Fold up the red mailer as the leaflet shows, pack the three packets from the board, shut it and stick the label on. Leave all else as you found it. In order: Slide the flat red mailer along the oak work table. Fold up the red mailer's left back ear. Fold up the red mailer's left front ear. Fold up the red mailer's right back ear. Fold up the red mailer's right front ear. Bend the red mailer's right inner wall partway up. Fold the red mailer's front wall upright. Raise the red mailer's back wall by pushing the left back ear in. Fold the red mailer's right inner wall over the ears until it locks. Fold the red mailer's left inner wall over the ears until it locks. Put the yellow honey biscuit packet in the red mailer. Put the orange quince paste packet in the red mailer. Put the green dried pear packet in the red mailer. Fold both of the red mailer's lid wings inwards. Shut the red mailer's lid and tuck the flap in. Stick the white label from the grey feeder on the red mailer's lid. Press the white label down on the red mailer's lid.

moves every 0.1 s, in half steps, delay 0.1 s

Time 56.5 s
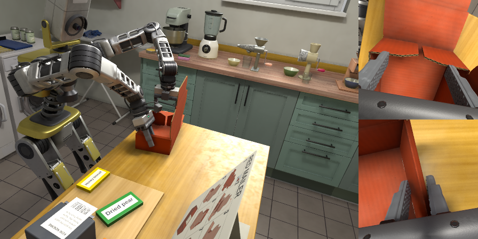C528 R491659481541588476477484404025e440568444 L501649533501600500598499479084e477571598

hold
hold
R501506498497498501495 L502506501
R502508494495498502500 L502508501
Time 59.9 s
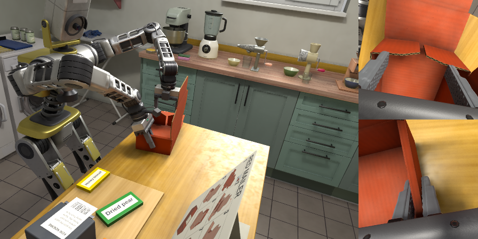C528 R492660481545589491480500402012e436572434 L501649533501600500598499479084e477571598

R501502498 L502504501
L501506503501502498500
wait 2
R501502498
hold
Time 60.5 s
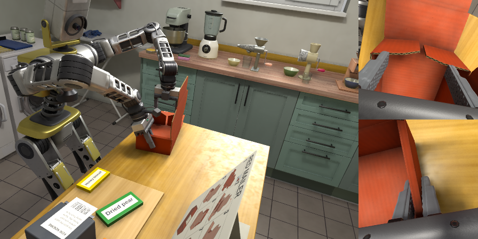C528 R492660481545589492480500402012e436572433 L501649534501600500598499478084e477571598

hold
R505508498497500497500
R514514497497500490500e507518498
R514520497496500488500e510534495
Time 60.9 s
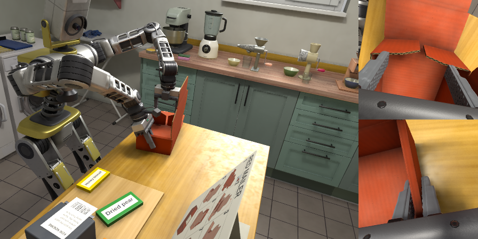C528 R493661480546588491481500402012e437572434 L501649534501600500598499478084e477571598

R507524498497502486500e509536493
R502522501e508526496
R499524502499500497500
L502496501
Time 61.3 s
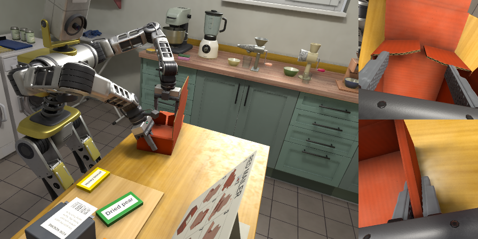C528 R494663480553584489480500402012e438577432 L501649534501600500598499478084e477571598

R497524501498500499494 L501480503500502500479
R497524501499500497494 L500474517500520500500
R497524501499500497494 L499478538500544500474
R497528501 L497490554500560500500
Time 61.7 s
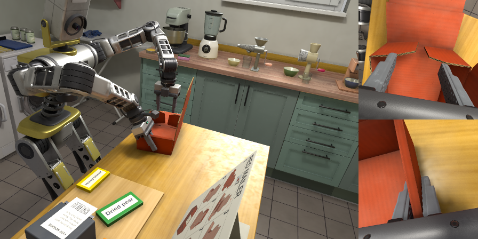C528 R494663480553584489480500402012e438577432 L501646536501600500595499468048e476570600

R499532502 L496500558502566501479
R498536499 L498506559502568501500e481514553
R498540499499502497505 L500510559501568503488e479518552
L506516560501566503500e478520549
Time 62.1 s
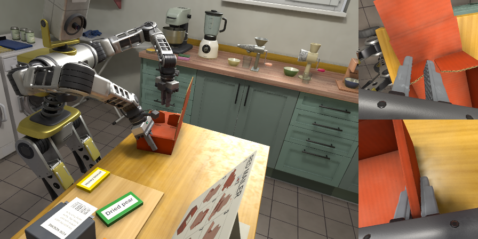C528 R494663480552585490481500402009e438577432 L499645549501600500569499427005e472573612

R499540497 L512522560501566503495e479524546
R499538497 L522532563502566501500e480526544
R501540496 L531544567502566501500
R501542496 L542554566500564500500
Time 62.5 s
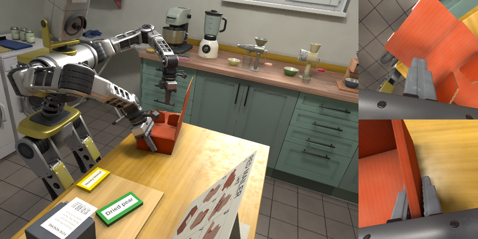C528 R494664481551585491481501402014e438578432 L502651563500600500527500404000e467578622

R501544496 L548558566500564500500
L542550554502552501500e496538516
R501544496494502494494 L529536536502536501500e498532510
R501534496 L517520519500520500500e498514506
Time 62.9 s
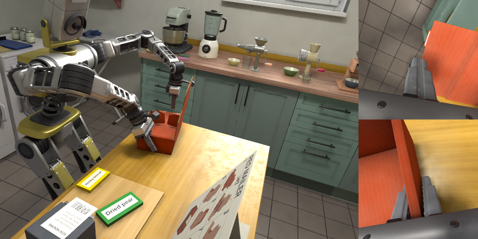C528 R494664481551586492481502402014e438578432 L510661575500600500486500401000e466586627

R501522496 Le500502500
R501518496496502492500 L504500499
hold
hold
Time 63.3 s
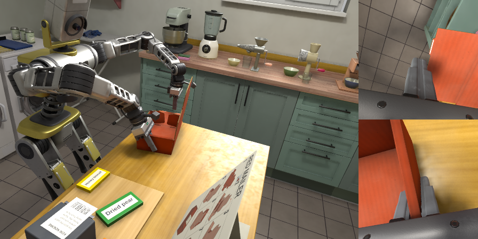C528 R494664481551586491481501402009e438578432 L512663577500600500480500402000e465588628

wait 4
L501502498
hold
L501502498
hold
hold
R501522498
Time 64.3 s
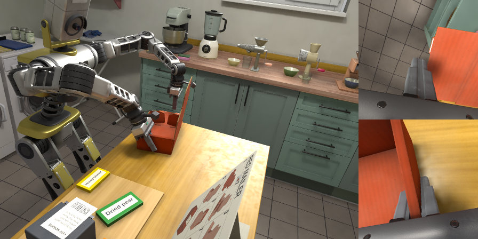C528 R494664480551585491481501402009e438578432 L512663577500600500480500402000e465588628

R501526498498502495504
R501530496
R501532498
R501536496
R501538496
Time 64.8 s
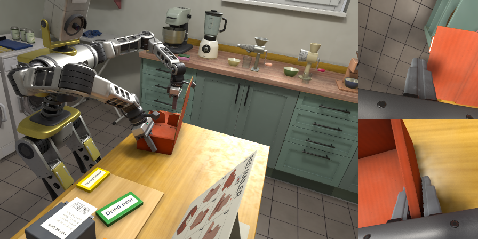C528 R494664481551586491481501402013e438578432 L511663577500600500480500402000e465588628

R501542496496502494497
R501544496
R501546496
hold
R501548496
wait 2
R501544496 L499494491497502501510
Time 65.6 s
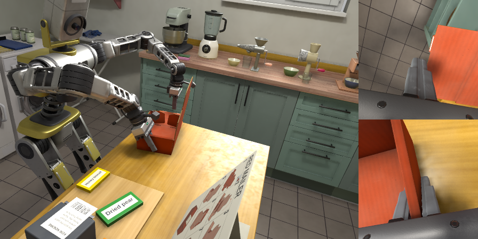C528 R494664481551586491481501402011e438578432 L511663577500600500480500402000e465588628

R501538496 L492480480492504504500
R501536496 L490472475490504505500
L495484485
L499498496497500501500
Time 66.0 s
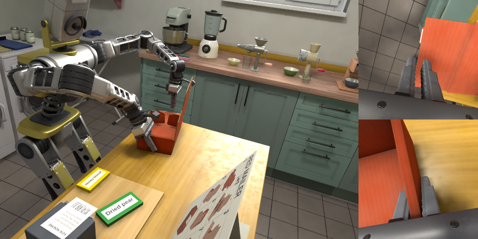C528 R494664481551586491481501402011e438578432 L509658573499600495478494403010e464587629

hold
hold
R503502499500500500500
hold
